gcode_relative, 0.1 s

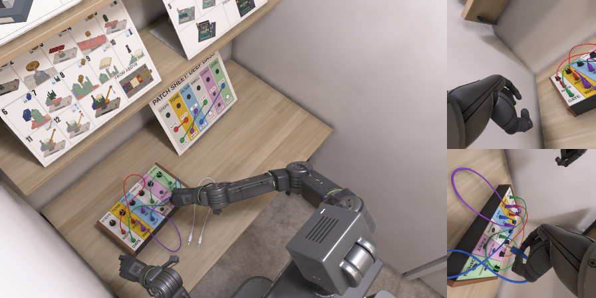R 574 -40 970, 69 -26 -68, 36 93 1, 1, tips 16 28 90, 16 46 91, 6 38 52, -8 37 46, -19 36 43. L 495 244 1006, 33 9 -94, -91 -25 -34, 12, tips 14 -22 90, 14 -57 92, 5 -37 62, -8 -34 55, -18 -33 50. Base. Camera 154 285 2187, 30 -41 -86, -75 -66 6

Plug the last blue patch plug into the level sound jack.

T1 G91 G1 X17.0 Y-7.8 Z0.3 A-1.3 B-4.8 C2.0 S0.2
